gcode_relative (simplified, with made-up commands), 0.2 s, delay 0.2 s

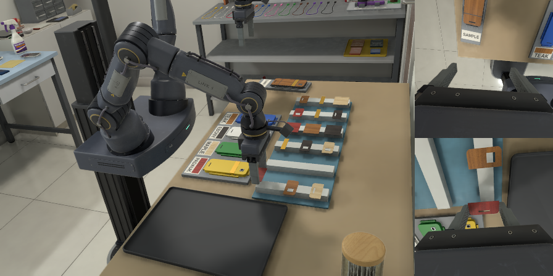R 559 -256 59, 1 0 -100, 1 -100 0, 61. L 332 384 228, 0 0 -100, 1 -100 0, 110. Base. Camera 866 -1118 712, -40 77 -50, 91 38 -14

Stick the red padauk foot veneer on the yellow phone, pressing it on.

T1 G91 G1 X-40.5 Y14.0 Z0.4 A0.0 B0.0 C0.0 S56.5
